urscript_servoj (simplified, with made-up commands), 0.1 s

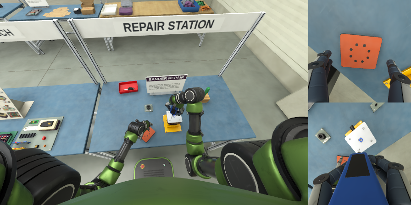R joints -1 -1 132 34 -105 139, 429 -159 293, -1 -1 -100, -52 -85 1, 35, tips 0 -27 144, 12 25 146, -12 25 146. L joints -27 -16 106 14 -52 158, 379 44 61, 0 0 -100, 72 -70 0, 126, tips 0 75 146, 12 -74 147, -12 -74 147. Torso joints 812. Base. Head -4 58. Camera 102 -5 944, 53 -4 -85, -7 -100 0
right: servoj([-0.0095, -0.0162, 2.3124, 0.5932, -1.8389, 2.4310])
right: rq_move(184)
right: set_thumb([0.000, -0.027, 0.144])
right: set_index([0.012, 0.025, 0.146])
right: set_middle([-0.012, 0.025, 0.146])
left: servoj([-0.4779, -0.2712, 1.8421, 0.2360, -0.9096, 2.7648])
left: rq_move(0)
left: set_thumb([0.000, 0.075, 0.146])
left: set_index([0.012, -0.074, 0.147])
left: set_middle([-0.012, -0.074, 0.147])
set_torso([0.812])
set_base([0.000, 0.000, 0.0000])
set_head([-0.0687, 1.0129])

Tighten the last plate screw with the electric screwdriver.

right: servoj([0.0746, 0.0490, 2.2546, 0.5933, -1.8448, 2.4384])
right: rq_move(215)
right: set_thumb([0.000, 0.015, 0.121])
right: set_index([0.012, -0.007, 0.132])
right: set_middle([-0.012, -0.006, 0.133])
left: servoj([-0.4785, -0.2713, 1.8405, 0.2357, -0.9078, 2.7649])
set_base([0.000, 0.000, 0.0001])
set_head([-0.0697, 1.0133])
